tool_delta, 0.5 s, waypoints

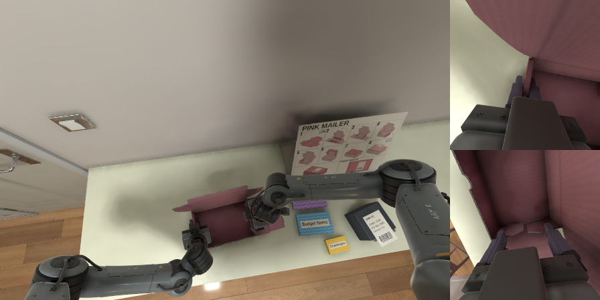R 103 850 75, -10 99 -1, -22 -2 98, 81. L -122 891 51, -20 82 54, 96 7 26, 15. Base. Head -12 68. Camera 929, 0 92 38, 100 0 0

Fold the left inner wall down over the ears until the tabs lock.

R499496506500500500501 L488495520503501501499 B500500500
